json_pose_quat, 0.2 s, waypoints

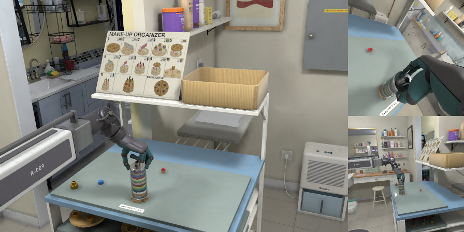R 666 -58 159, 0 1 -100, 58 -82 -1, 51, tips 14 13 122, 24 80 123, 7 78 123, -8 29 66, -17 31 57. Base. Camera -277 -718 775, 83 44 -35, 46 -89 -4
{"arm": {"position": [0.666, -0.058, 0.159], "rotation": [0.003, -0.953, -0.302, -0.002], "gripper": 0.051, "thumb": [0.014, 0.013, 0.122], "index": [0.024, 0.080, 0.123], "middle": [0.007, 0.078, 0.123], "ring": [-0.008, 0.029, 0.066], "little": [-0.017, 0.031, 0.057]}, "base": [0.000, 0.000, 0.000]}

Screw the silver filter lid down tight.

{"arm": {"position": [0.666, -0.057, 0.159], "rotation": [-0.002, -0.998, -0.063, 0.001], "gripper": 0.036, "thumb": [0.017, 0.027, 0.119], "index": [0.023, 0.072, 0.122], "middle": [0.005, 0.070, 0.121], "ring": [-0.008, 0.029, 0.063], "little": [-0.016, 0.031, 0.058]}}
